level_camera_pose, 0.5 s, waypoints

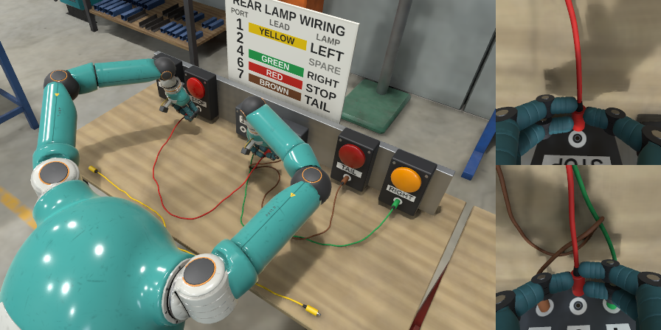R 54 877 953, 17 95 24, -81 0 59, 6, tips 0 -13 130, 12 8 130, -12 12 131. L -219 877 1164, 18 95 23, -79 0 62, 7, tips 0 13 130, 12 -9 130, -12 -12 131. Base. Camera 930, 0 69 72, 100 0 0
R514719488517595524419500559006t500500500i500500500m500500500 L445719541518595523421500562007t500500500i500500500m500500500 B500500500

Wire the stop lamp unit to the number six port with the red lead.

R515721490517595525419499559000t500514490i500490494m500486493 L446721542519595524421500562000t500486491i500509495m500513493
